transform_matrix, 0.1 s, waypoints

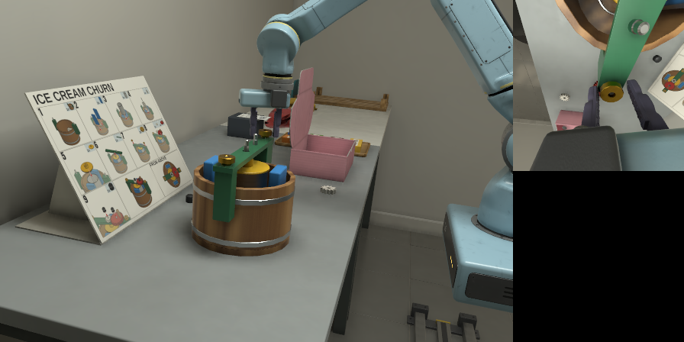R 574 21 191, 0 0 -100, 91 40 0, 38. Base. Camera 320 1040 407, 26 -92 -28, -95 -29 7
matrix: -0.404 0.915 0.000 0.574 0.915 0.404 -0.003 0.021 -0.003 -0.001 -1.000 0.191; gripper: 0.038
base: 0.000 0.000 0.000

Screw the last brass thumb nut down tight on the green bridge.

matrix: -0.528 0.850 0.001 0.577 0.850 0.528 -0.003 0.020 -0.003 -0.001 -1.000 0.191
